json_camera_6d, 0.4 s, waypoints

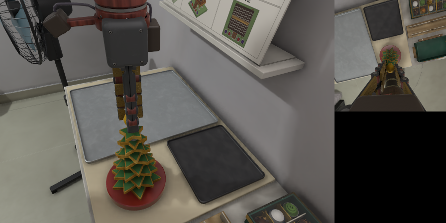R -64 8 397, -4 75 66, 23 65 -73, 25. Camera 497, 4 -76 -65
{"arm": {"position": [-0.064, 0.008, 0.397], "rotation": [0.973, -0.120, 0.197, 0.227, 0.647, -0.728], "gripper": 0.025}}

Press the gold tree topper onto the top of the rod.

{"arm": {"position": [-0.063, 0.006, 0.397], "rotation": [0.973, -0.116, 0.200, 0.226, 0.648, -0.727], "gripper": 0.014}}
